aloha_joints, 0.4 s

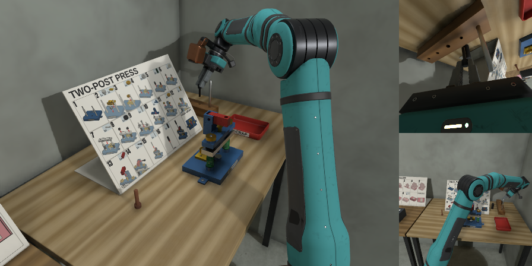R joints 65 24 78 31 93 -116, 496 -655 128, 37 43 -82, -75 66 0, 13. Camera 245 383 530, 20 -84 -51, -97 -24 1
[1.132, 0.411, 1.369, 0.546, 1.619, -2.025, 0.12]

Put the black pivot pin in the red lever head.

[1.101, 0.322, 1.424, 0.440, 1.481, -1.735, 0.00]
